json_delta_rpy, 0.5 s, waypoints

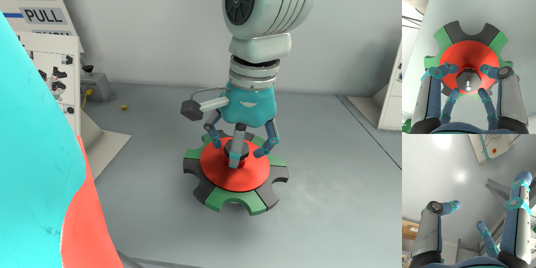R 281 -391 144, 1 0 -100, 94 33 0, 46, tips 0 -29 123, 93 0 111, 0 29 123, -96 0 109. L 324 193 111, 0 0 -100, -54 84 0, 57, tips 0 35 124, 34 0 124, 0 -35 124, -34 0 123. Base. Head 50 42. Camera 130 64 341, 48 57 -66, 76 -64 0

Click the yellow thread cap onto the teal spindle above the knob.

{"right": {"position": {"x": -0.1, "y": 0.0, "z": 0.0}, "thumb": {"thumb_x": 0.0, "thumb_y": -0.1, "thumb_z": 0.0}, "index": {"index_x": 2.9, "index_y": 0.0, "index_z": -2.8}, "middle": {"middle_x": 0.0, "middle_y": 0.1, "middle_z": -0.1}, "ring": {"ring_x": -0.3, "ring_y": 0.0, "ring_z": -0.3}}, "left": {"position": {"x": -0.6, "y": 4.4, "z": 25.2}, "rotation": {"roll": 0.0, "pitch": 0.0, "yaw": 1.2}, "grip": 0.34, "thumb": {"thumb_x": 0.0, "thumb_y": -9.5, "thumb_z": 0.0}, "index": {"index_x": -9.0, "index_y": 0.0, "index_z": 0.0}, "middle": {"middle_x": 0.0, "middle_y": 9.0, "middle_z": 0.0}, "ring": {"ring_x": 9.0, "ring_y": 0.0, "ring_z": 0.0}}}
